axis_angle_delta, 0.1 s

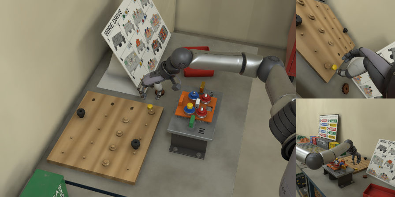R 411 -502 82, 0 0 -100, 95 -30 0, 31, tips 13 18 105, 20 61 105, 5 61 105, -8 34 55. Base. Camera 553 514 1075, -9 -71 -70, -99 12 1

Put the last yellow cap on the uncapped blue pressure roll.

position: 0.3 -0.3 -2.3; rotation: -0.16 -0.14 -0.98 1.5; thumb: 0.0 0.1 0.0; index: 0.0 0.0 0.0; middle: 0.0 0.0 0.0; ring: 0.0 0.0 0.0
base: 0.0 0.0 0.0
